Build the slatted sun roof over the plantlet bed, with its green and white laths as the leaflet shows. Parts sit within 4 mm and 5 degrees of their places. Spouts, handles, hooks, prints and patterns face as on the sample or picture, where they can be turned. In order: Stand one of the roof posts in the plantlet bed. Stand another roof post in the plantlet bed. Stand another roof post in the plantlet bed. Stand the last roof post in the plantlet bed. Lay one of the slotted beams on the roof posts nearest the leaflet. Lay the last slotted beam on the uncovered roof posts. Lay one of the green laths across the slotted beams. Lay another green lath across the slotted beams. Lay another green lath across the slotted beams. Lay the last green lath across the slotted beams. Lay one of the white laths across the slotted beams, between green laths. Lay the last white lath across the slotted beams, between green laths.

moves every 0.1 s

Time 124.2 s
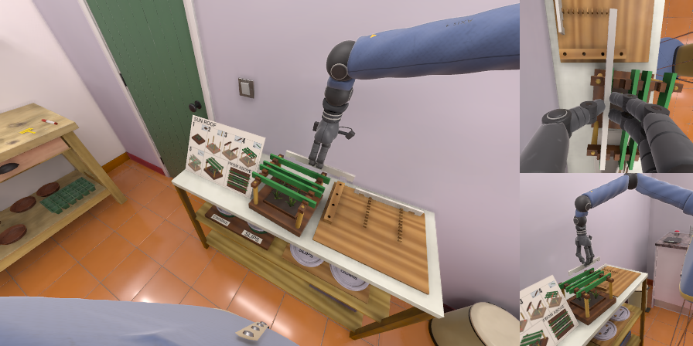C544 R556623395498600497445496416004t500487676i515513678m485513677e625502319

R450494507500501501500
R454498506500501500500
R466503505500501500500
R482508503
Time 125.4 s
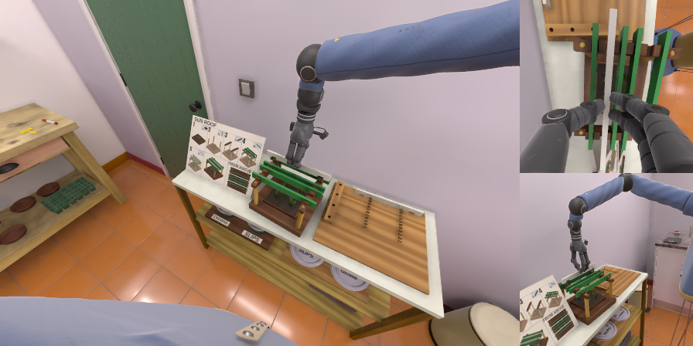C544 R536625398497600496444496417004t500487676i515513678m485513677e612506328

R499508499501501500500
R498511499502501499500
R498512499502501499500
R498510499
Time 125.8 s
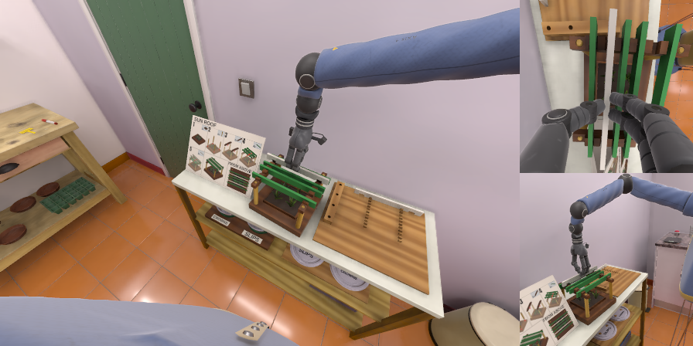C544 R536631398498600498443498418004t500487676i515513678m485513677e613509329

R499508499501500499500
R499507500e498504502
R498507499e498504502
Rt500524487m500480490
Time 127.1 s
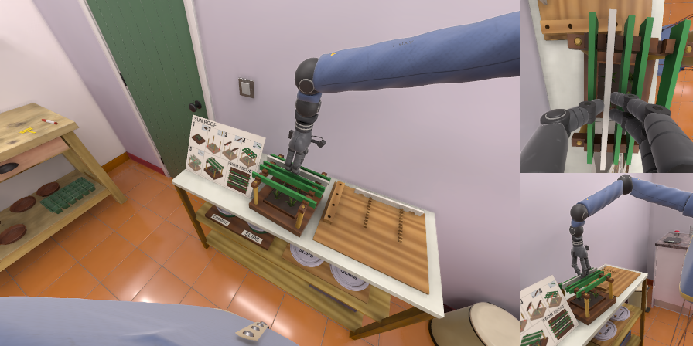C544 R536633398499600499443499418008t500485676i515515678m485516678e612510329

R498487499t500493500i500507500m500507500
R500478499t500496500i500502500m500502500
R511471497500499500500t500498500
R524470494
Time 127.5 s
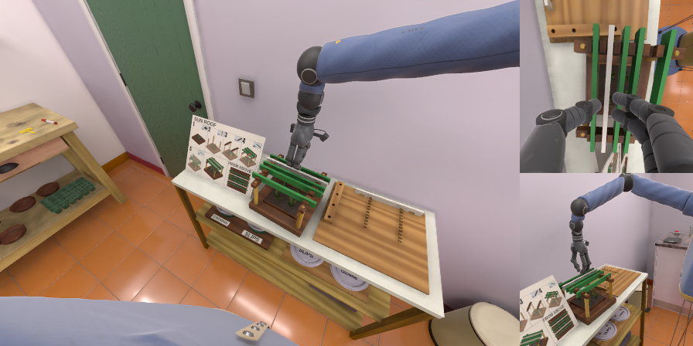C544 R538624398499600499443499418017t500480676i515519678m485519678e614505326

R537482491500499500500e526488480
R546497489e531495479
R550506488500498500500
R549509488
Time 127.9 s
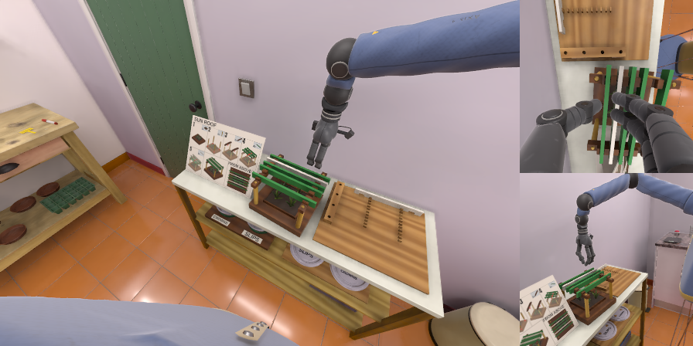C544 R557621394498600500445499417015t500481676i515518678m485518678e628501317

R549510488500499499500
R549510488500498499500e529506479
R548510488e527504478
R549510488500499499500
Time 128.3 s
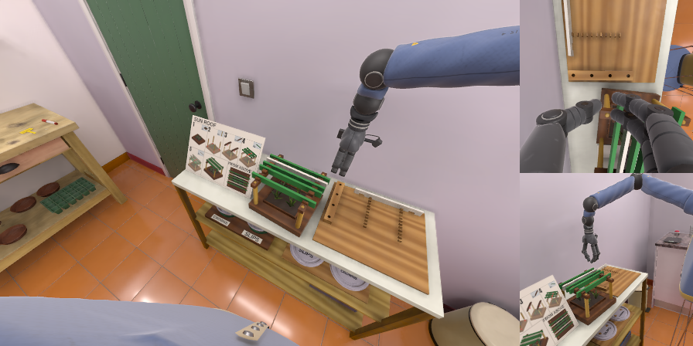C544 R579626389499600500447499415015t500481676i515518678m485518678e641503307

R549510488500499499500
R549510488500498499500
R549510488e523505477
R549510488500499499500
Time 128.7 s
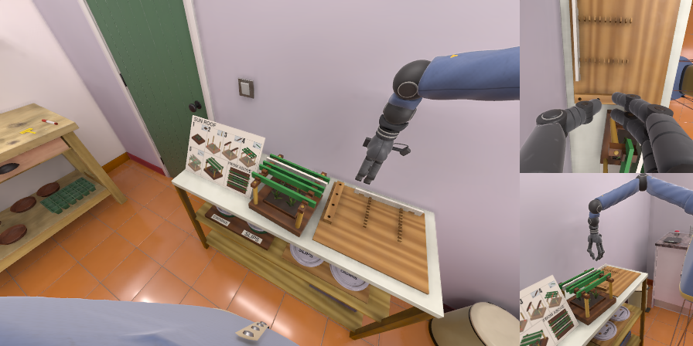C544 R602632384499600500449499414015t500481676i515518678m485518678e653506296

R548510489500498499500
R547514489
R541523490500499499500
R535533491e514520491
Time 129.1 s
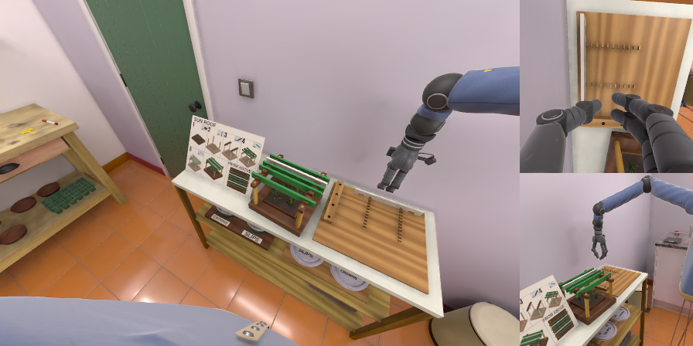C544 R622639379500600500451500413015t500481676i515518678m485518678e662510287

R524542494e509524499
R512547497501499500500e506528504
R503550498
R499548499501500499500
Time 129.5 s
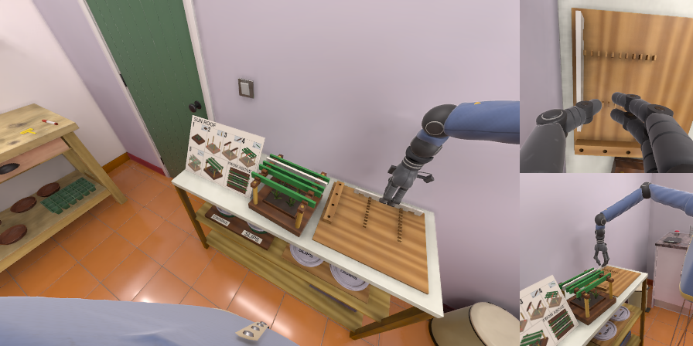C544 R630660378499600500452499412015t500481676i515518678m485518678e664522288

R498538499
R498524499
R499511499
R498503499
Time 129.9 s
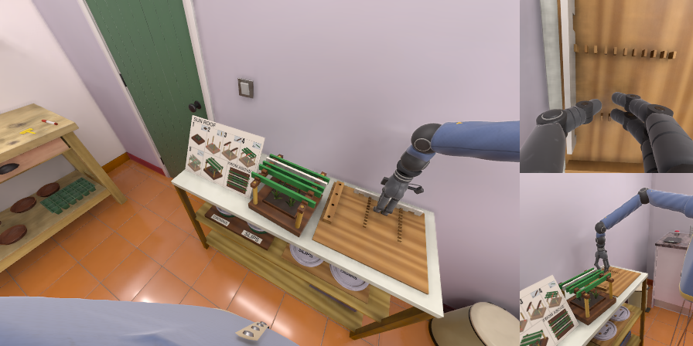C544 R630673377500600500451500413015t500481676i515518678m485518678e664530290

hold
hold
hold
R499506500
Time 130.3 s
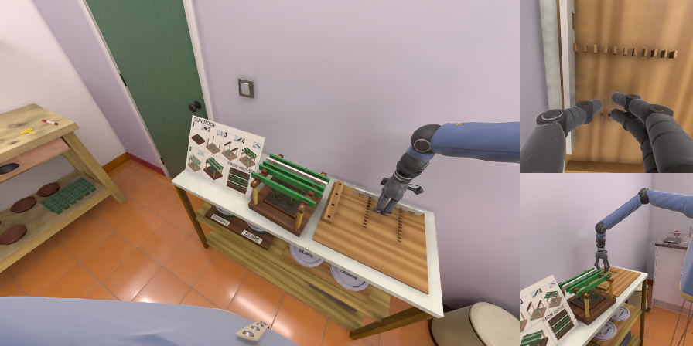C544 R630673378500600500451500413015t500481676i515518678m485518678e665530291

R499512500
R499513500
R498509499e499507503
R497505495e499503502
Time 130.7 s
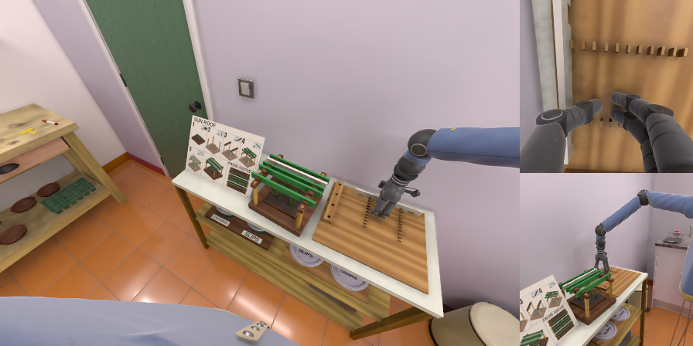C544 R630677378500600501451501413015t500480676i515517678m485518678e664533292

R495505492t500500501
R493505489t500502500i500499500m500499500
R493505488t500507498i500497499m500497499
R493505489t500511496i500494498m500494498
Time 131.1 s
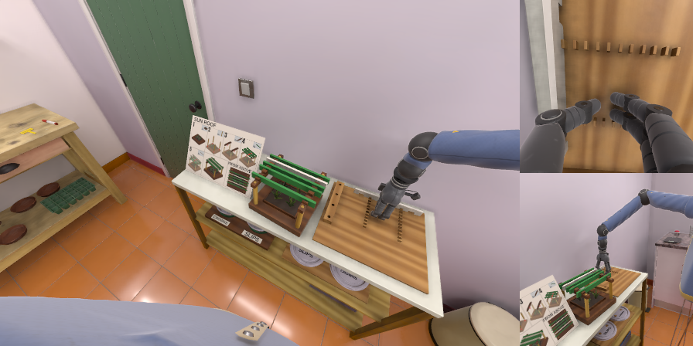C544 R628678375501600502451502413012t500481676i515514677m485516677e666532290

R493505490
R495503493t500506498
Rt500501501i500503501m500501501
Rt500498502i500505502m500504502
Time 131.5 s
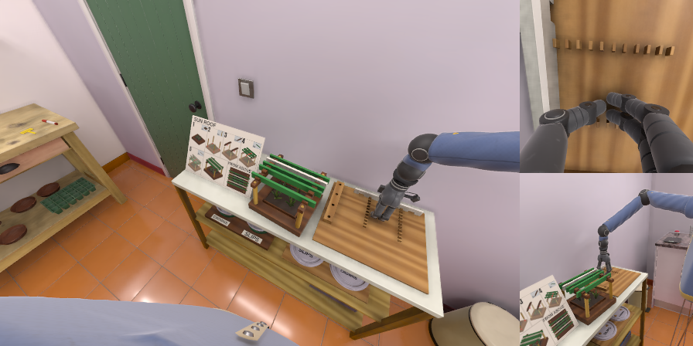C544 R627678373501600501451501413000t500488673i515510675m485511675e666532289

Rt500496502i500506502m500505502
Ri500505502m500505502
R498503498t500495502i500505502
R498502498m500505502
R498496498t500495502i500505502
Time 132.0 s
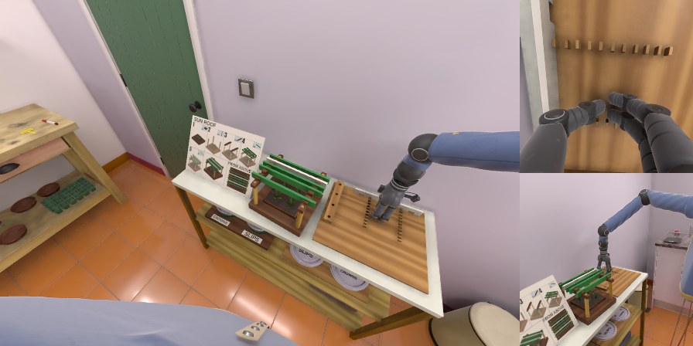C544 R627678373500600501451501413004t500487674i515512676m485513676e666532290

R498490499
R495486505t500497501
R492486510t500498501i500502501m500502501
R489492514t500498501
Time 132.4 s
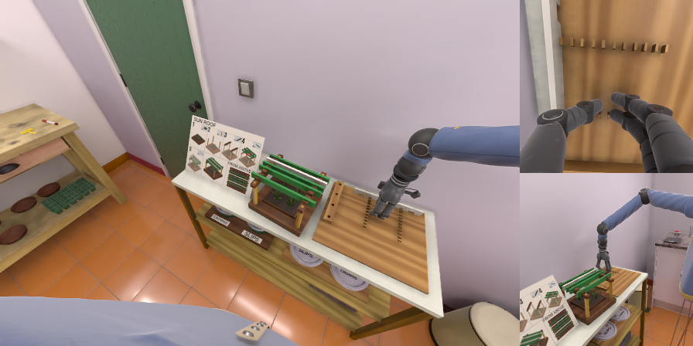C544 R625673375500600501451501413013t500482676i515517678m485517678e665530290

R488497516
R490502514
R493504510
R496505505
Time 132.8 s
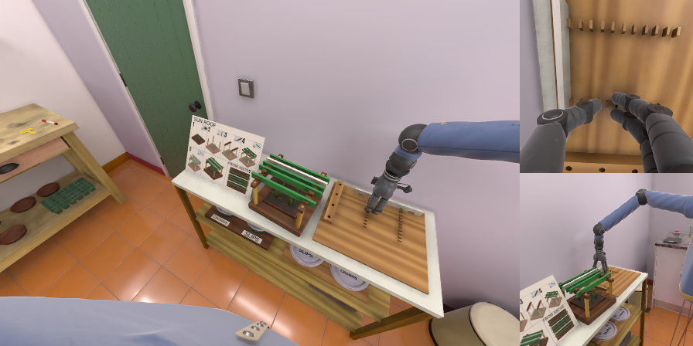C544 R622674380500600500451500413015t500481677i515518678m485518678e661532296

R498505500
R496503495e500503501
R494501491e501501499
R493501489e502503498
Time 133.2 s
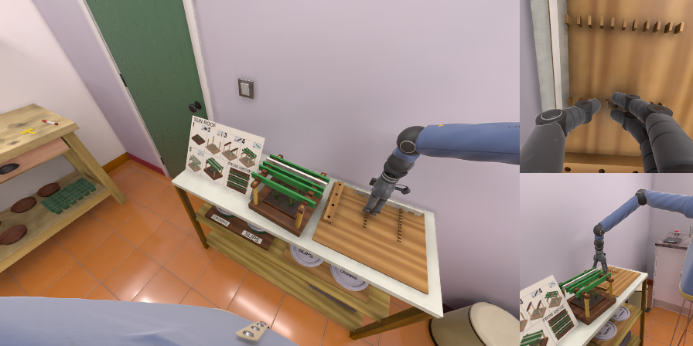C544 R621676380500600501451501413018t500478677i515518678m485518678e661532296

R493502488e503505497
R493503488t500503500e502504498
R494504488t500506499
R495504490498500501500t500509498
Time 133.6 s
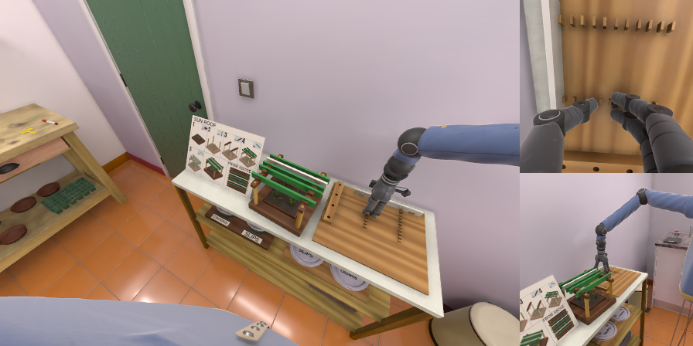C544 R619675377501600502451502413021t500474678i515518678m485518678e663531294

Rt500510498
Rt500509498
Rt500508498
hold
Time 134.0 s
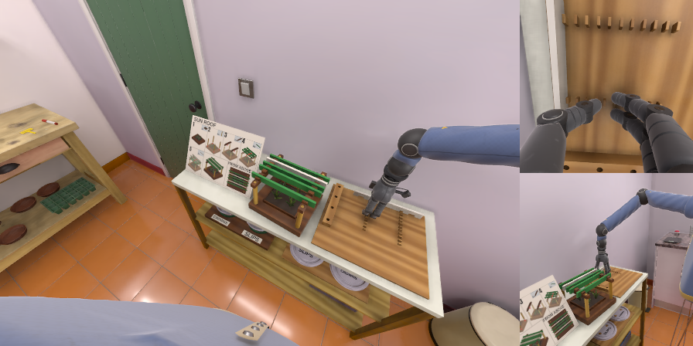C544 R618675376500600502451502413014t500481677i515518678m485518678e663531294

hold
hold
hold
Rt500501500
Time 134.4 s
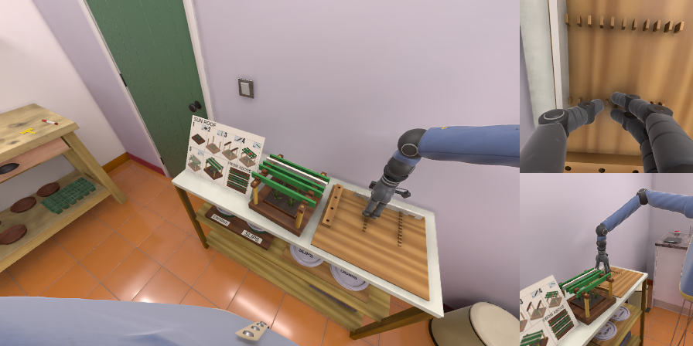C544 R618675375500600501451501413011t500484675i515518678m485518678e663531294

hold
Rt500499501
Rt500498502
Rt500497502
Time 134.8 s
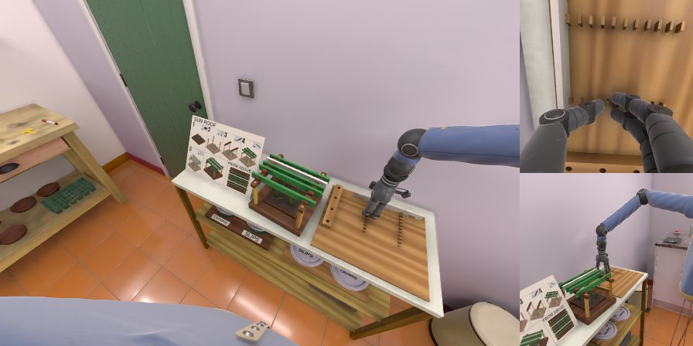C544 R618675375500600501451501413010t500485675i515518678m485518678e663531294

Rt500496502
Rt500494502
hold
Rt500493503
Rt500492503
Rt500492503
Rt500491503
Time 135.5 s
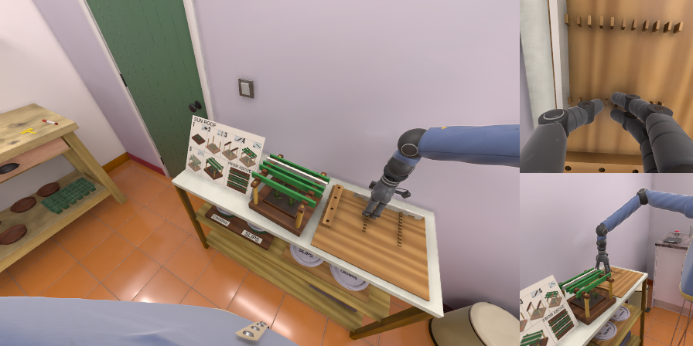C544 R618675375500600501451501413012t500483676i515518678m485518678e663531294

hold
Rt500491503
hold
Rt500491503
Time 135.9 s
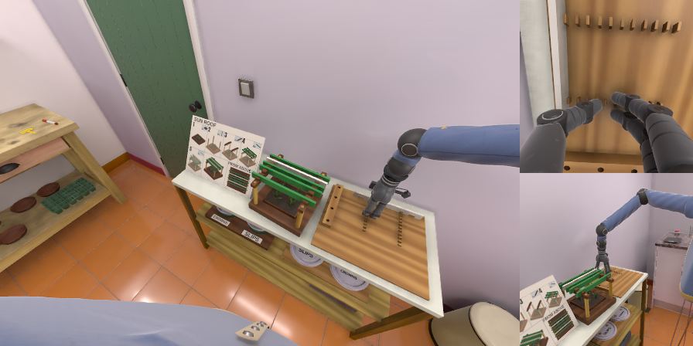C544 R618675375500600501451501413014t500481676i515518678m485518678e663531294

hold
hold
hold
Rt500493503
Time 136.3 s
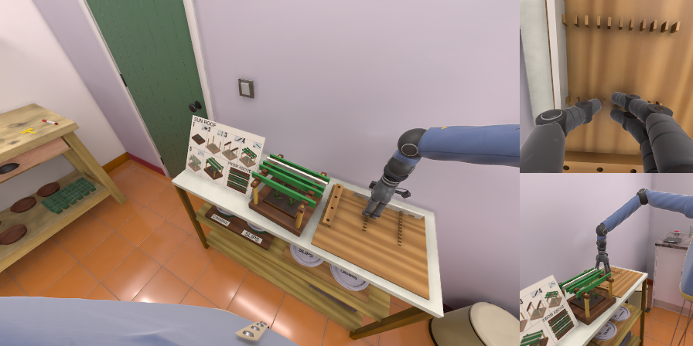C544 R618675375500600501451501413016t500480676i515518678m485518678e663531294

hold
hold
Rt500494503
Rt500495503
hold
Rt500496502
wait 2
R499501499t500496501
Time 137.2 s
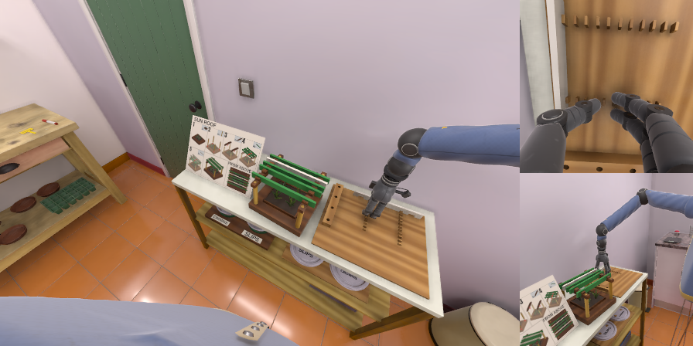C544 R618675376500600501451501413016t500479677i515518678m485518678e663531294

R500497501t500497501
R501489504
R505481507
R516476510t500503499
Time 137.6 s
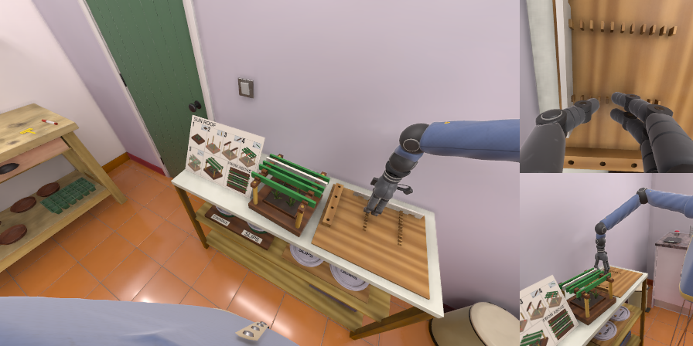C544 R620670377500600500451500413019t500476678i515518678m485518678e662528293

R529479511501500499500
R540488514502500499500t500504499e504494493
R543498514502500499500t500502499
R535503512
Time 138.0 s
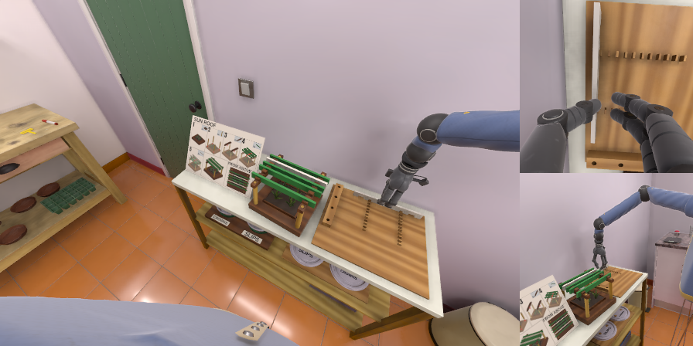C544 R636666383501600502451502413015t500480677i515518678m485518678e664526291

R523504508501500499500
R511501504
R503499501
hold
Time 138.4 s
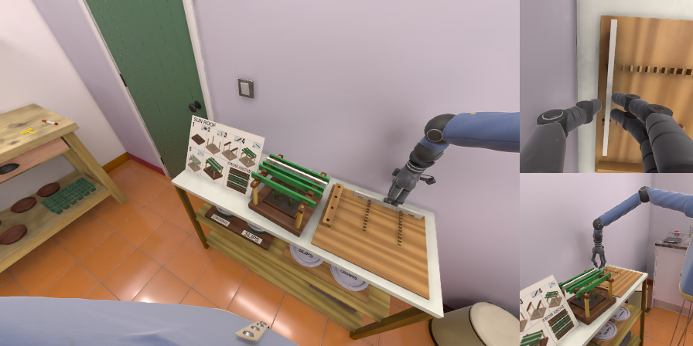C544 R642667386501600503451503413015t500480677i515518678m485518678e664527290

hold
R499502499
R499506499
hold
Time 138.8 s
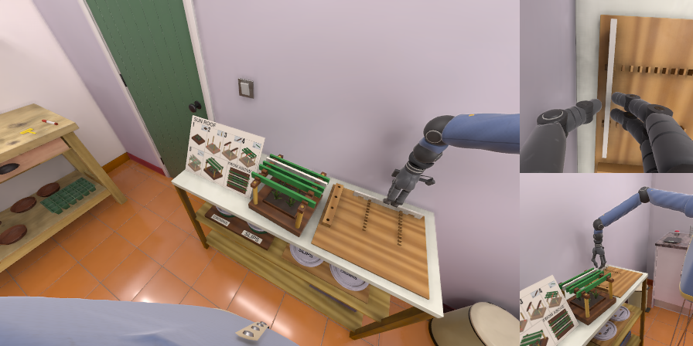C544 R643669385501600503451503413015t500480677i515518678m485518678e664528290

R498500500
hold
hold
hold
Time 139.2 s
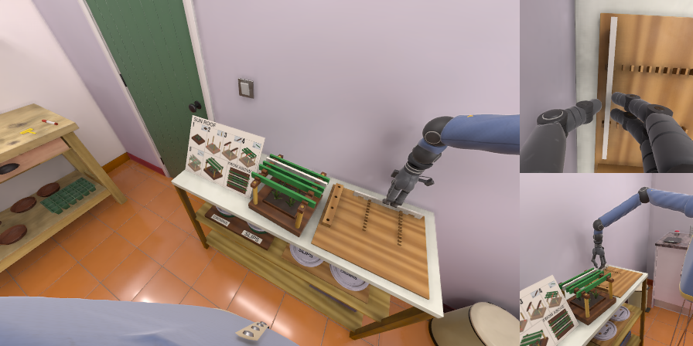C544 R642669386501600503451503413015t500480677i515518678m485518678e664528291

R498503498499500500500
R498507498
R498509499
R499509499t500504500i500495500m500495500e501514502
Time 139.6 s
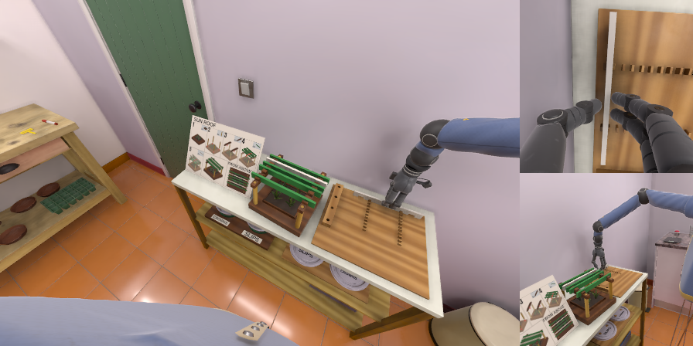C544 R642673385501600502451502413015t500481677i515518678m485518678e664530291

R499505499t500505500e501514502
R499501499500500500500t500505500i500494500m500494500
Rt500505500i500494500m500494500
Rt500505498i500495498m500496498
Rt500515493i500488495m500488495
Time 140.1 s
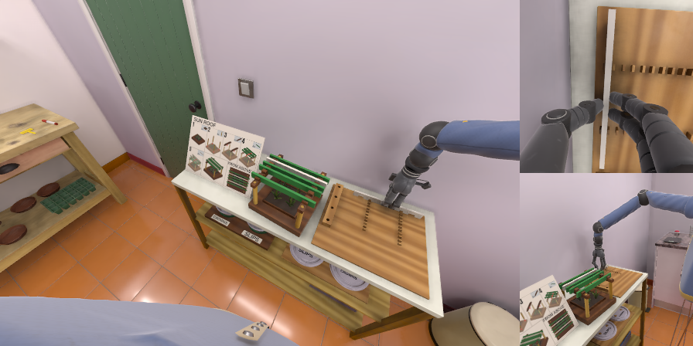C544 R642674385501600502451502413007t500484677i515513679m485513679e664533291

Rt500525486i500481490m500481490
R499497500t500527485i500479489m500479489
R499489500i500478490m500478490
R499479500i500478490
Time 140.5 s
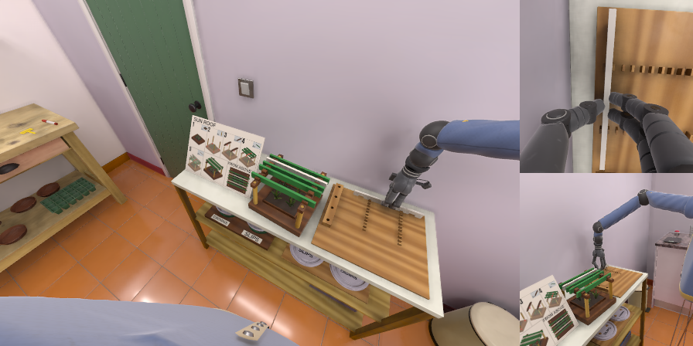C544 R642673385501600502451502413004t500486676i515512678m485512678e664532291

R498464500
R498453500t500526487
R497447499e497472495
R495447499
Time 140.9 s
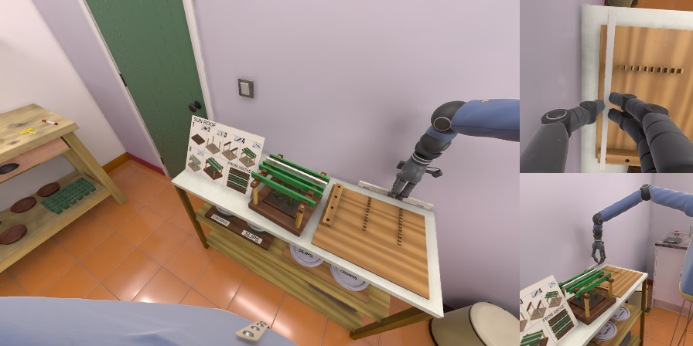C544 R642654385501600502451503413004t500486676i515512678m485513678e665521287

R485449500
R474454499
R462464499499501500500
R452475499e487486511
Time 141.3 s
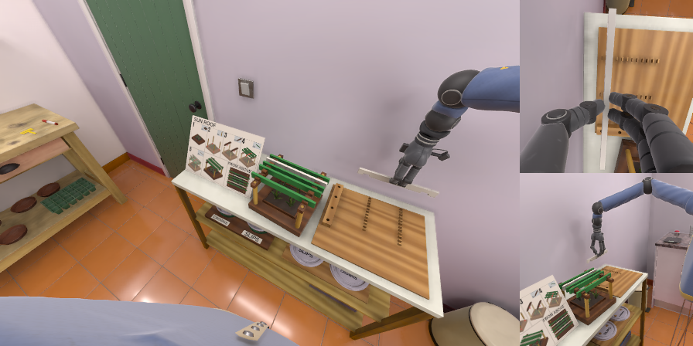C544 R632635385501600503451503413004t500486676i515512678m485512678e663511286

R447483499500501500500e486491515
R446488498500502500500e486494516
R446490498
R446489498500501500500
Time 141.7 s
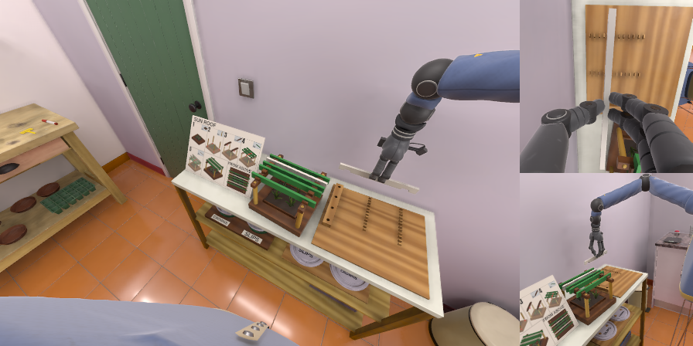C544 R609629384502600503449503414004t500486676i515512678m485512678e656506292

R446489498500501500500
R446489497500502500500e480494520
R446489498
R446489498500501500500
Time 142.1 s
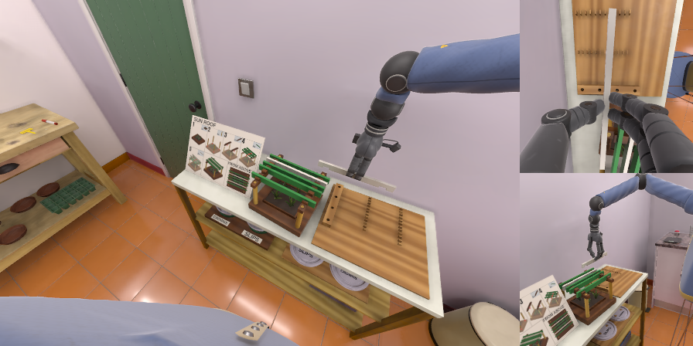C544 R586625383502600503447504415004t500486676i515512678m485512678e647503301

R445490498500501500500
R447490498500501500500e476496521
R446489498500501501500e473495521
R445489498500502501500e472496521
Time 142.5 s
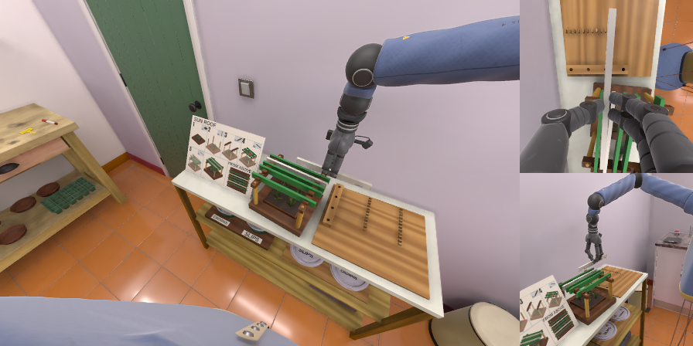C544 R562621383502600504446504416004t500486676i515512678m485512678e636500310

R446490498e465486520
R447490498500501500500e460478518
R445491498501501500500e461485518
R446495498501501500500
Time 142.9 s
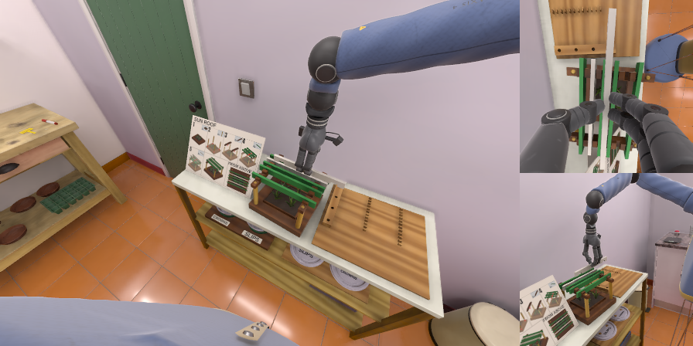C544 R539617382503600504444505417004t500486676i515512678m485512678e619493319

R454506498500501500500
R465517499500501500500
R480520499
R492515499
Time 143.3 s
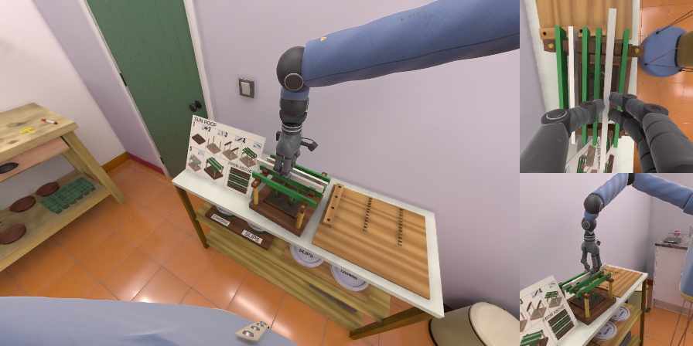C544 R524623381504600504443505418004t500486676i515512678m485512678e608497327

R498507498
R499502498
hold
R499499500
